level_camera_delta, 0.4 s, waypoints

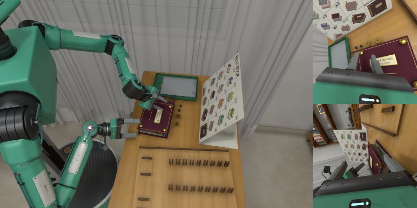R -126 909 581, 96 22 16, -22 97 -3, 110. L 6 895 714, 65 74 14, -46 54 -71, 36. Base. Camera 1014, -2 78 63, 100 3 0

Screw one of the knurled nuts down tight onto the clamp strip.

L550500500479470541500 B500499500
